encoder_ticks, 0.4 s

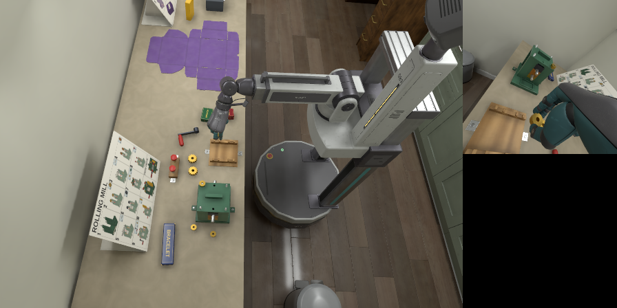R joints -3 95 22 33 -79 -66, 576 138 169, 0 -1 -100, 37 93 -1, 18, tips 15 30 122, 24 62 123, 7 64 123, -8 29 64, -17 31 56. Torso joints 704. Base. Camera 623 869 1370, -7 -47 -88, -100 3 6
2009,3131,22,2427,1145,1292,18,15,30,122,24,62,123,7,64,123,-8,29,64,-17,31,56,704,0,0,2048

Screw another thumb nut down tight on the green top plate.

1890,3156,44,2432,1122,1300,3,16,43,118,23,57,122,6,56,120,-8,29,63,-16,31,58,704,0,0,2048
